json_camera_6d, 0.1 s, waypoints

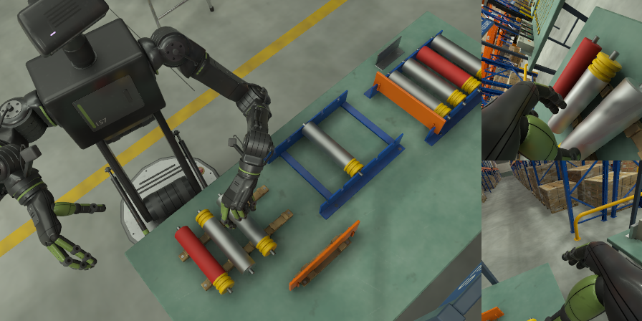R -297 150 878, 80 32 50, 0 84 -54, 96, tips 15 -12 123, 21 106 124, 4 106 125, -13 107 122, -28 104 102. L 4 154 1211, 26 75 61, 77 -54 33, 61, tips 15 -9 124, 23 -84 126, 6 -85 125, -10 -41 66, -21 -39 59. Base. Camera 1240, -9 -46 -88
{"right": {"position": [-0.297, 0.150, 0.878], "rotation": [0.597, -0.429, -0.678, -0.004, 0.843, -0.538], "gripper": 0.096, "thumb": [0.015, -0.012, 0.123], "index": [0.021, 0.106, 0.124], "middle": [0.004, 0.106, 0.125], "ring": [-0.013, 0.107, 0.122], "little": [-0.028, 0.104, 0.102]}, "left": {"position": [0.004, 0.154, 1.211], "rotation": [-0.581, -0.386, 0.717, 0.771, -0.543, 0.333], "gripper": 0.061, "thumb": [0.015, -0.009, 0.124], "index": [0.023, -0.084, 0.126], "middle": [0.006, -0.085, 0.125], "ring": [-0.010, -0.041, 0.066], "little": [-0.021, -0.039, 0.059]}, "base": [0.000, 0.000, 0.000]}

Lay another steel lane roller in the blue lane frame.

{"right": {"position": [-0.297, 0.150, 0.878], "rotation": [0.596, -0.430, -0.678, -0.004, 0.843, -0.538], "gripper": 0.096, "thumb": [0.015, -0.012, 0.123], "index": [0.021, 0.106, 0.124], "middle": [0.004, 0.106, 0.125], "ring": [-0.013, 0.107, 0.122], "little": [-0.028, 0.104, 0.102]}, "left": {"position": [0.007, 0.158, 1.217], "rotation": [-0.581, -0.385, 0.717, 0.771, -0.543, 0.333], "gripper": 0.060, "thumb": [0.015, -0.008, 0.124], "index": [0.023, -0.084, 0.125], "middle": [0.006, -0.085, 0.125], "ring": [-0.010, -0.041, 0.066], "little": [-0.021, -0.039, 0.059]}, "base": [0.000, -0.001, 0.000]}
